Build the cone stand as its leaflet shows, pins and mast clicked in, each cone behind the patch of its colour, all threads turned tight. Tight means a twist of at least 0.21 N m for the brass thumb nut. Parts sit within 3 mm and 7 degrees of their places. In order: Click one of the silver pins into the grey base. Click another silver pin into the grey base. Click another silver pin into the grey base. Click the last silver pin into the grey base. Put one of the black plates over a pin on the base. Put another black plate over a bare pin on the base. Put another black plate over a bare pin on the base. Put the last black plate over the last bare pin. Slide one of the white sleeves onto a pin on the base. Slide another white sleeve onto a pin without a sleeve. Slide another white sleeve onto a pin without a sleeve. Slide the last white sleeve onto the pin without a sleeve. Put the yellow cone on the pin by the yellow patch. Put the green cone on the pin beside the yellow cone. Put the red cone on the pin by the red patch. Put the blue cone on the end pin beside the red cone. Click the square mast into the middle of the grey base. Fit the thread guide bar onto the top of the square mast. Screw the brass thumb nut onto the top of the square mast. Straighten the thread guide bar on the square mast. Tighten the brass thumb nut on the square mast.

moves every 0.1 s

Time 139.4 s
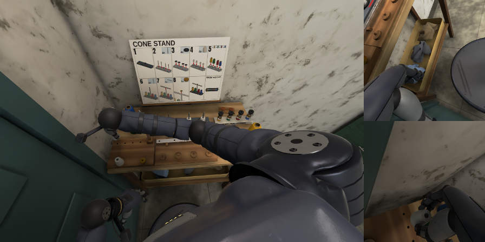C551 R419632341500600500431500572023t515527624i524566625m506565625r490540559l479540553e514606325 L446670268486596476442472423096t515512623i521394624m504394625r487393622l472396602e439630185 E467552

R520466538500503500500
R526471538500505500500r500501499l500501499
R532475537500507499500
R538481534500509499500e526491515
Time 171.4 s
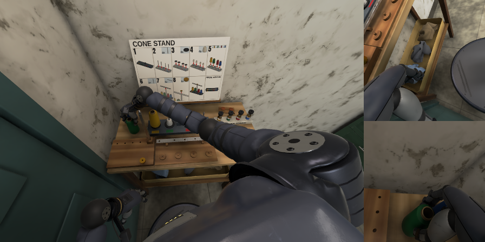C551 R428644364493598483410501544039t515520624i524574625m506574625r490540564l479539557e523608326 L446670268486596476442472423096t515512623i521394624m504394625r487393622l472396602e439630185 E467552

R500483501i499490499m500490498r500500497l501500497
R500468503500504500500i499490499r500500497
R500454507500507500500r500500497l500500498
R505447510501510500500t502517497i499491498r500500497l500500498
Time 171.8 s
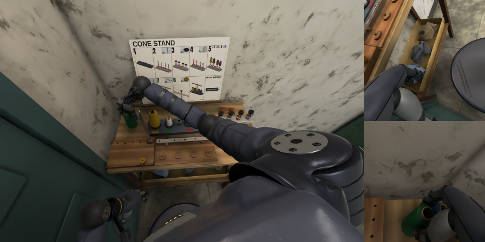C551 R428632366492598484413501549039t515520624i524573626m507573625r490540561l479539555e523605329 L446670268486596476442472423096t515512623i521394624m504394625r487393622l472396602e439630185 E467552

R512445512501513500500
R521449511500516500500r500501498l500501498
R531454510500518500500
R540461508500519500500e523494510
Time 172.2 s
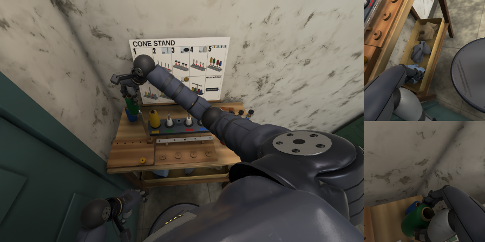C551 R437610371488598487426500567039t515519624i524573625m507573625r490540558l479540552e526600334 L446670268486596476442472423096t515512623i521394624m504394625r487393622l472396602e439630185 E467552

R548470506500519500500t501518496m499492497r500501499l500501499
R553481503500518500500
R557491501500516499500
R557503499500514499500m500492498r499501499l500501499
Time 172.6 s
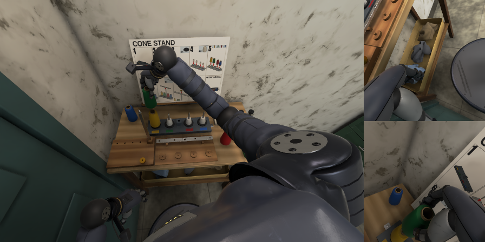C551 R462600373485599492449499586039t515519624i524573625m506573625r490541557l478541551e541601335 L446670268486596476442472423096t515512623i521394624m504394625r487393622l472396602e439630185 E467552

R555514498499511500500
R544524498499508500500
R529529498500506499500
R514524498500504499500
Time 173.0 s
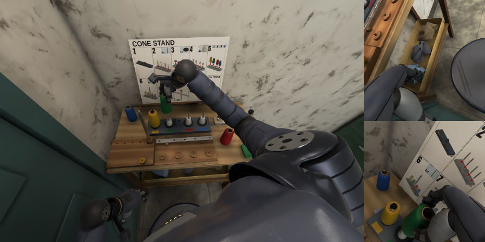C551 R477609372484598493459499591039t515519624i524573625m506573625r490542556l478542551e557606328 L446670268486596476442472423096t515512623i521394624m504394625r487393622l472396602e439630185 E467552

R504511499
R500502500
hold
hold
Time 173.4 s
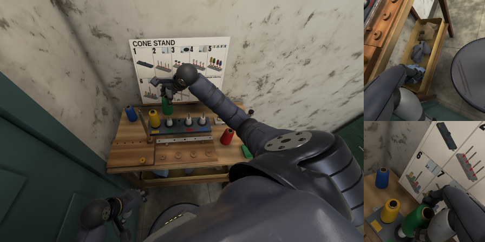C551 R478612372484598494460499592039t515519624i524573625m506573625r490542556l478542551e560607326 L446670268486596476442472423096t515512623i521394624m504394625r487393622l472396602e439630185 E467552

R501505500
R500512500
R500519500
R500523499
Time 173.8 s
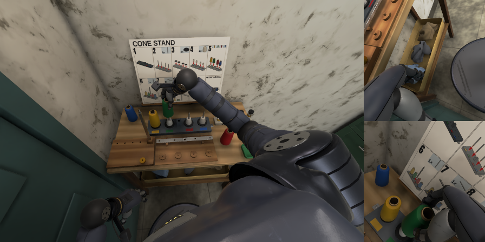C551 R478617372484599494460499592039t515519624i524573625m506573625r490542556l478542551e561609324 L446670268486596476442472423096t515512623i521394624m504394625r487393622l472396602e439630185 E467552

R501528499
R501532500
R500531500
R500526499
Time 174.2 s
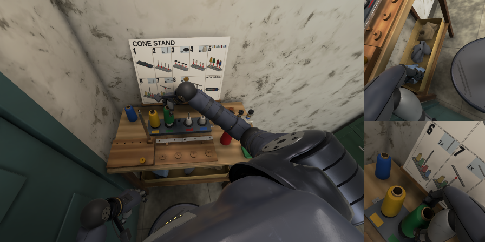C551 R478631372484598493460500592039t515519624i524573625m506573625r490542556l478542551e563613319 L446670268486596476442472423096t515512623i521394624m504394625r487393622l472396602e439630185 E467552

R500520499
R501514500
R501507500
hold
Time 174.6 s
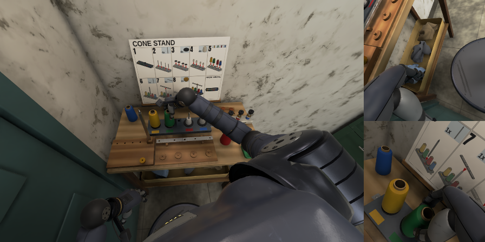C551 R479636372484599493460500592039t515519624i524573625m506573625r490542556l478542551e564614316 L446670268486596476442472423096t515512623i521394624m504394625r487393622l472396602e439630185 E467552

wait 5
R499499500
hold
R500499500
hold
R500500500t501509499i500496499m500496499
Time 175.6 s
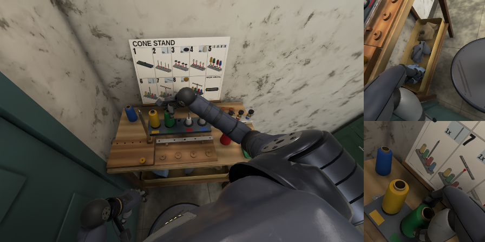C551 R479636372484599494460499592039t515519624i524573625m506573625r490542556l478542551e564614316 L446670268486596476442472423096t515512623i521394624m504394625r487393622l472396602e439630185 E467552

R500501500t501500500i500499500m500499500
Rt500498500i500501500m500501500
R500499500t500498500i500503500m500503500
R500492500t500497500i500504500m500504500
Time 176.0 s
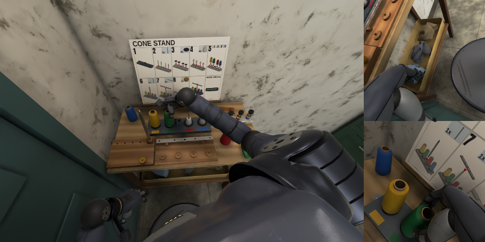C551 R478636372484599493460500592044t515517624i524575625m506575626r490542556l478542551e564614316 L446670268486596476442472423096t515512623i521394624m504394625r487393622l472396602e439630185 E467552

R500480500t500494500i500508500m500508500r500499502l500499501
R501468500i500506500l501498505
R503459501t500497500r500499506l500499504
R510459502500500499500r500499504l501498504
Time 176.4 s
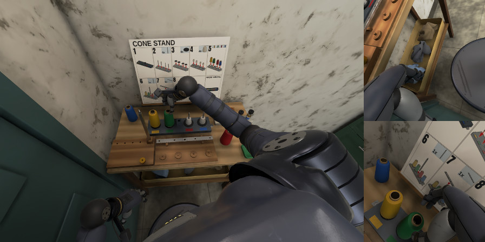C551 R479621372484599494460499592056t515511624i524582625m506583626r490541561l478540555e563611321 L446670268486596476442472423096t515512623i521394624m504394625r487393622l472396602e439630185 E467552

R522466502500501498500l501499504
R536478500501502498500r500500502l501499504
R546491496501503498500r500500502
R551500491501503497500r500500502
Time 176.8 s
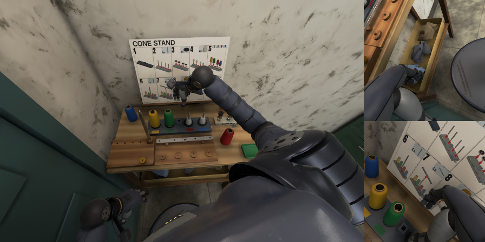C551 R496614371487599496463499593056t515511624i524582625m506583626r490540564l479539559e572606321 L446670268486596476442472423096t515512623i521394624m504394625r487393622l472396602e439630185 E467552

R551505487501503496500r500500502
R550508484501504496500r500500502
R549509483501504496500
R549510482500504496500
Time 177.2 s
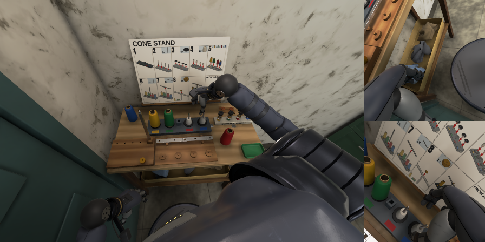C551 R518617365492600498468499595056t515511624i524582625m506583626r490540566l479539559e592601308 L446670268486596476442472423096t515512623i521394624m504394625r487393622l472396602e439630185 E467552

R548512480500503496500
R547513479501503496500
R547514478501503496500
R547515477500503497500
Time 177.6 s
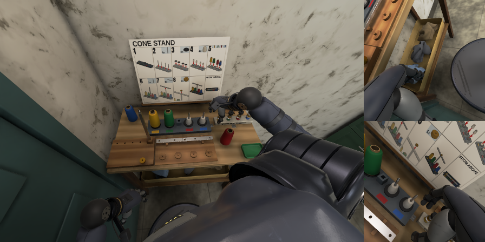C551 R538623356497600500473499596056t515511624i524582625m506583626r490540566l479539559e604600286 L446670268486596476442472423096t515512623i521394624m504394625r487393622l472396602e439630185 E467552

R546517477500503497500
R539518480500502497500
R529518484500501497500
R517515490500501498500
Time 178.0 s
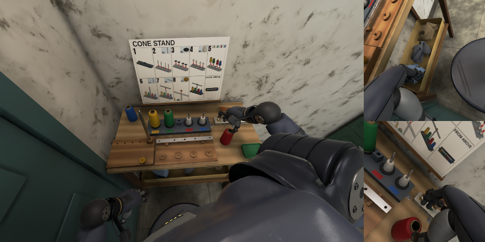C551 R552629348500600500475500597056t515511624i524582625m506583626r490540566l479539559e606600263 L446670268486596476442472423096t515512623i521394624m504394625r487393622l472396602e439630186 E467552

R507508496
hold
hold
hold
hold
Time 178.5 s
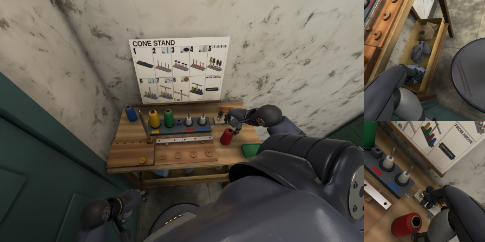C551 R554631347500600500476500597056t515511624i524582625m506583626r490540566l479539559e606600260 L446670268486596476442472423096t515512623i521394624m504394625r487393622l472396602e439630185 E467552

R500503499t500502500i500499500m500499500
R500508498t500508500i500496500m500496499r500500499l500501499
R500514497t500503500i500499500m500498500r500500501l500500501
R500517498t500508499i500495499m500495499r500500499l500500499
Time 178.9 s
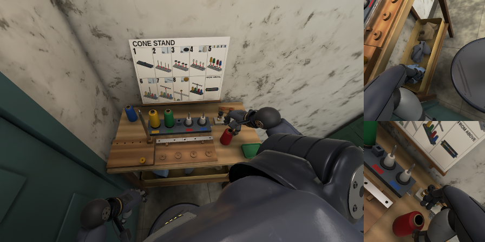C551 R554634347500600500476500597049t515516625i524580625m506580625r490540565l479539559e605601258 L446670268486596476442472423096t515512623i521394624m504394625r487393622l472396602e439630185 E467552

R500519498t500498500i500499500m500499500r500500501l500500501
R500519499
R500515500i500502500
R500510500i500501500
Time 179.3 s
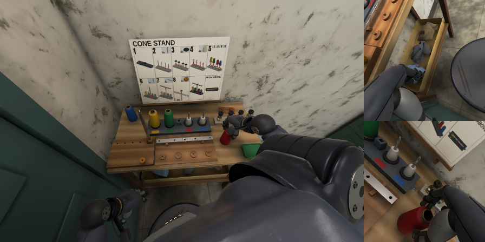C551 R554641346500600500475500597049t515515624i524579625m506579625r490540566l478539560e603602256 L446670268486596476442472423096t515512623i521394624m504394625r487393622l472396602e439630185 E467552

R500505500
R500502500
hold
hold
Rt500505500i500496500m500496500
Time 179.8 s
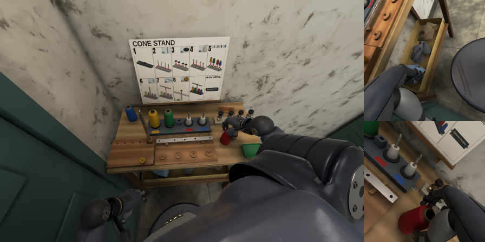C551 R554644346500600500476500597050t515514624i524579625m506579625r490540566l478539560e603603255 L446670268486596476442472423096t515512623i521394624m504394625r487393622l472396602e439630185 E467552

Ri500495500
Rt500505500i500495500m500495500
Rt500505500i500495500m500496500
Rt500500499i500499500m501500500
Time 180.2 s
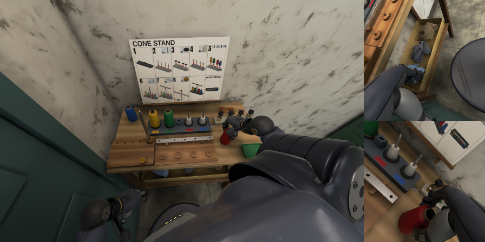C551 R554643346500600500476500597041t515518625i524574626m506574625r490540566l478539560e603603255 L446670268486596476442472423096t515512623i521394624m504394625r487393622l472396602e439630185 E467552

Rt500507499i499497500m500498500r500500499l501500499
Rt501514498i499495499m500495499r500500497l501500497
Rt501518497i499492499m500492498
R500498500i499492498r500500497l501500497
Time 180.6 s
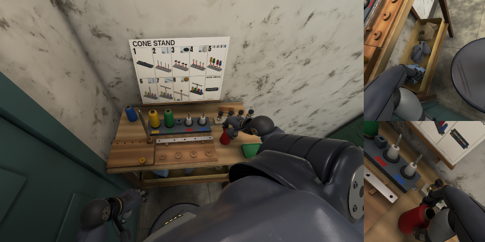C551 R554643346500600500476500597039t515520624i524574626m506574625r490540564l479539557e603603255 L446670268486596476442472423096t515512623i521394624m504394625r487393622l472396602e439630185 E467552

R499490501t501518496i499489498m500490497r500500497l501500497
R496480502r500500497
R484471507i499490498r500500497l500500498
R471467513r500500497l500500498
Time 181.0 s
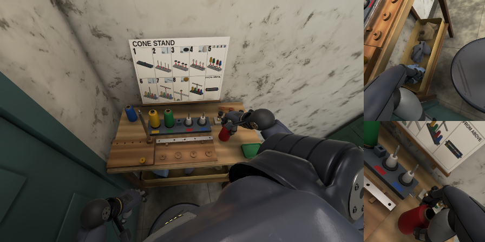C551 R551636348500600500476500597039t515520624i524574625m506573625r490540560l479539554e604603260 L446670268486596476442472423096t515512623i521394624m504394625r487393622l472396602e439630185 E467552

R462467518
R458469521r500501498l500501498e494500568
R456470523500501500500
R456472523500502500500
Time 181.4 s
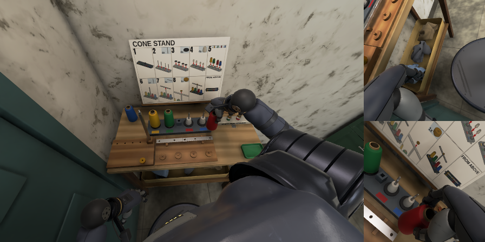C551 R534623356501600500476500597038t515520624i524574625m506573625r490540558l479540552e601603288 L446670268486596476442472423096t515512623i521394624m504394625r487393622l472396602e439630185 E467552

R457475523500504501500t502518496r499501499l500501499e476490568
R458476524500506501500e472486564
R459479526500508501500
R458481528501510500500r500502499l500501499
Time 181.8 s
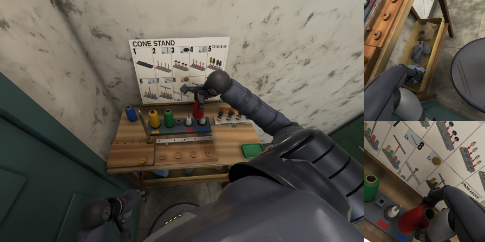C551 R516613366501600499485501599038t515520624i524574625m506573625r490541557l478541551e588600316 L446670268486596476442472423096t515512623i521394624m504394625r487393622l472396602e439630185 E467552

R464490523501508500500
R476500516501505501500
R489504508
hold
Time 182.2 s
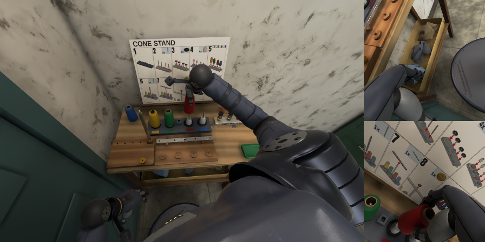C551 R505612374500600500493500600038t516520624i524574625m506573625r490543556l478542550e574602324 L446670268486596476442472423096t515512623i521394624m504394625r487393622l472396602e439630185 E467552

hold
hold
R500505499
R500512499
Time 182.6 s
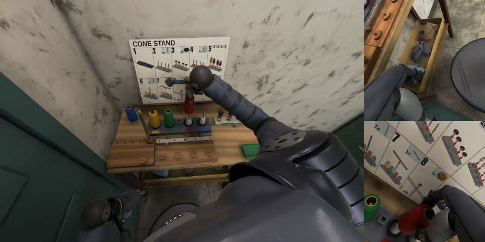C551 R506614374500600500493500600038t516520624i524574625m506573625r490543556l478542550e574603324 L446670268486596476442472423096t515512623i521394624m504394625r487393622l472396602e440630185 E467552

R501518498
R501523498
R500529499
R500531500
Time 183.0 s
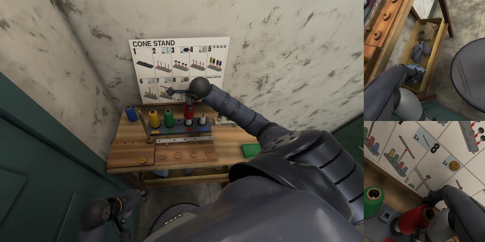C551 R505625374500600500493500600038t516520624i524574625m506573625r490543556l478542550e576605319 L446670268486596476442472423096t515512623i521394624m504394625r487393622l472396602e439630185 E467552

R500530500
R500526499
R500520499
R500514500
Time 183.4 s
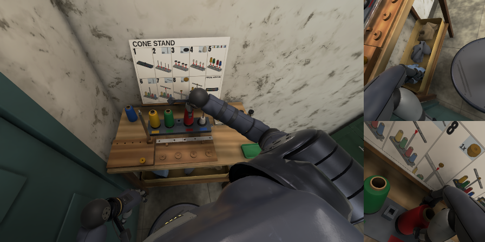C551 R506635373500600500493500600038t516520624i524574625m506573625r490543556l478542550e578608315 L446670268486596476442472423096t515512623i521394624m504394625r487393622l472396602e439630185 E467552

R500507500
hold
hold
R500499500
Rt500514497i499493499m500494498
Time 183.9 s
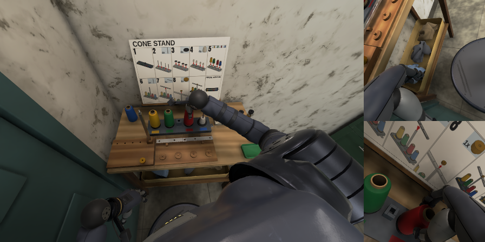C551 R506636373500600500493500600038t516520624i524574625m506573625r490543556l478542550e578609314 L446670268486596476442472423096t515512623i521394624m504394625r487393622l472396602e439630185 E467552

R500500500t500505500i500498500m500498500
Rt500499500i500501500m500501500
R500500500t500498500i500502500m500502500
R500497500t500497500i500503500m500503500
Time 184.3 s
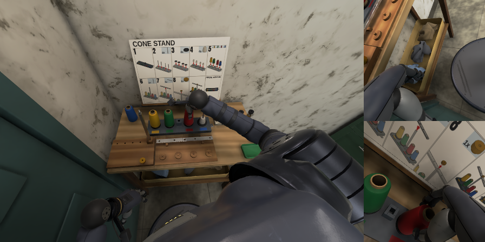C551 R506636373500600500493500600043t515518625i524576626m506575625r490543556l478542550e578609314 L446670268486596476442472423096t515512623i521394624m504394625r487393622l472396602e439630185 E467552

R500486500t500496500i500504500m500504500
R499474500t500494500i500506500m500506500r500498504l500498504
R497462500500499500500m500505500r500499504l500499503e495489517
R493454499500497500500r500498507l501498505
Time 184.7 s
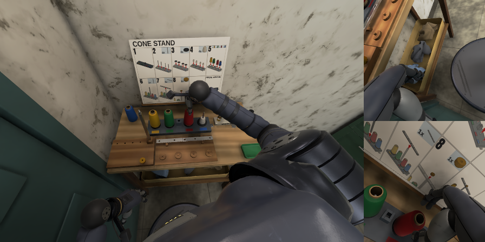C551 R505624374500600501492499600055t515512625i524582626m506581625r490541560l478541554e577606318 L446670268486596476442472423096t515512623i521394624m504394625r487393622l472396602e439630185 E467552

R482454497500495499500l501499502
R468460494499494500500r500499505l500500502
R456470493499492500500r500500502l500500502
R449481493500490500500r500500502
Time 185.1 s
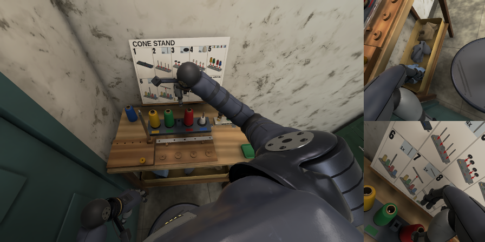C551 R490608371500600500482500598056t515511625i524582626m506582625r490540565l478540557e563603329 L446670268486596476442472423096t515512623i521394624m504394625r487393622l472396602e439630185 E467552

R447490494500489500500
R446496495500488500500l500500502
R446502497500486500500
R445506499500485500500
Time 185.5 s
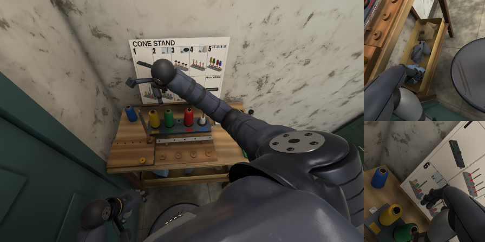C551 R470607369501600500466500594056t515511625i524582626m506582625r490540566l478540559e544602334 L446670268486596476442472423096t515512623i521394624m504394625r487393622l472396602e439630185 E467552

R446509501500484501500l501500501
R446511503500483501500
R447515506500483501500
R449518509500482501500
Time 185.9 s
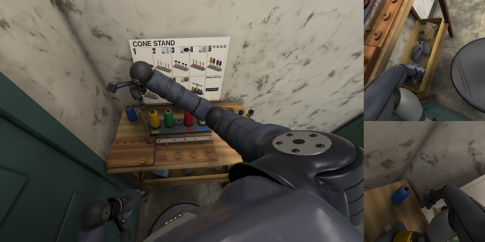C551 R444613371501600499441501581056t515511625i524582626m506582625r490540566l479539559e529600334 L446670268486596476442472423096t515512623i521394624m504394625r487393622l472396602e439630185 E467552

R451521514500482501500
R455523519500482501500
R461527525500484501500
R469531529501486501500
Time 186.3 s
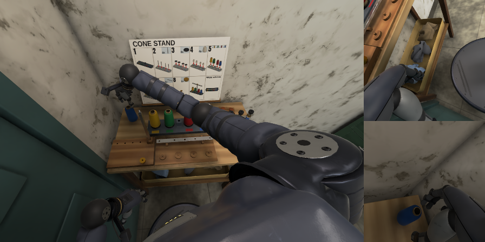C551 R425623380502600499423502564056t515511625i524582626m506582625r490540566l479540559e516595334 L446670268486596476442472423096t515512623i521394624m504394625r487393622l472396602e439630185 E467552

R481531526501491502500
R493527520501496502500
R500517511500499501500
R501506504
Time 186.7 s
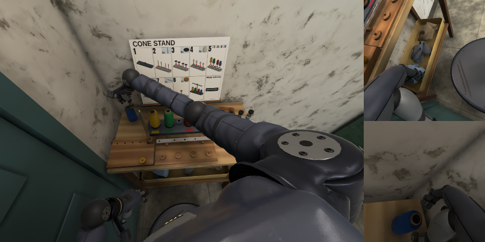C551 R422632387501600499419501558056t515511625i524582626m506582625r490540566l479540559e510593333 L446670268486596476442472423096t515512623i521394624m504394625r487393622l472396602e439630185 E467552

hold
hold
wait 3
R501501500
hold
